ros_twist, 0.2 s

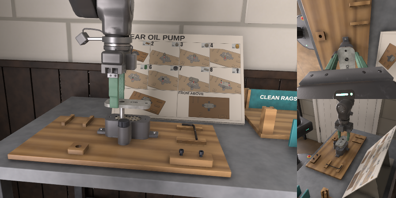R 563 57 107, 0 1 -100, 97 23 0, 53. Camera 33 -207 272, 91 31 -27, 33 -94 3

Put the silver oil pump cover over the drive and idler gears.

twist: {linear: {x: 0.000, y: 0.000, z: -0.017}, angular: {x: 0.00, y: 0.00, z: 0.00}}
gripper: {position: 0.043}
